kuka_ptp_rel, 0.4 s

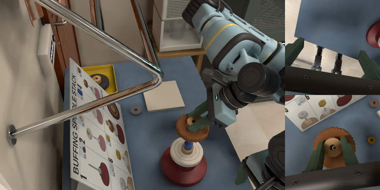R joints 152 43 -93 135 -93 103 114, 430 -206 236, 51 -27 -82, -45 -90 1, 33. L joints 149 22 -87 100 -61 98 -100, 428 57 276, 0 0 -100, 0 -100 0, 110. Torso joints 361. Base. Camera 730 188 828, -25 -65 -72, -94 34 2

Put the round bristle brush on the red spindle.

R: PTP_REL {A1 -2.11, A2 -0.10, A3 -1.35, A4 1.31, A5 -2.70, A6 -0.74, A7 1.61}
R: GRIP(0.0)
